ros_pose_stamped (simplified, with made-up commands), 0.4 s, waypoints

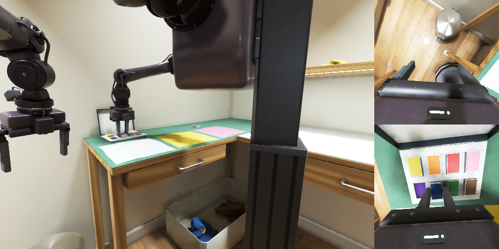R 590 -146 832, 11 -4 -99, -36 -93 0, 29. L 434 281 872, 18 0 -98, 0 -100 0, 110. Base. Camera -93 490 1031, 43 -89 -17, -90 -44 0
right_pose: {position: {x: 0.5896, y: -0.1459, z: 0.8320}, orientation: {x: 0.982, y: -0.181, z: 0.056, w: 0.011}}
right_gripper: {position: 0.0292}
left_pose: {position: {x: 0.4341, y: 0.2806, z: 0.8716}, orientation: {x: 0.996, y: -0.001, z: 0.088, w: 0.000}}
left_gripper: {position: 0.1100}
base: {forward: 0.0000, left: 0.0000, turn_left: 0.000}

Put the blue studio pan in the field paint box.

right_pose: {position: {x: 0.5897, y: -0.1461, z: 0.8261}, orientation: {x: 0.982, y: -0.181, z: 0.057, w: 0.011}}
right_gripper: {position: 0.0236}
left_pose: {position: {x: 0.4339, y: 0.2805, z: 0.8717}, orientation: {x: 0.996, y: -0.001, z: 0.088, w: 0.000}}
base: {forward: 0.0001, left: 0.0000, turn_left: 0.000}
